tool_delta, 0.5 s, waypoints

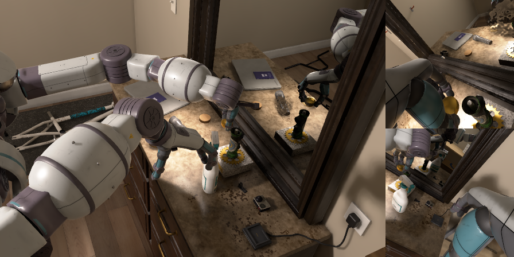R 10 728 673, 0 100 0, 93 0 38, 119, tips 21 -14 152, 30 130 154, 6 130 155. L 188 925 1105, 1 100 3, -11 4 -99, 37, tips 21 -28 153, 30 -84 154, 5 -85 155. Base. Camera 2052, 4 66 75, 100 -5 0

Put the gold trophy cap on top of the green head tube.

R500500500 L526502501500500500485t500484496i500510498m500506498 B500500500
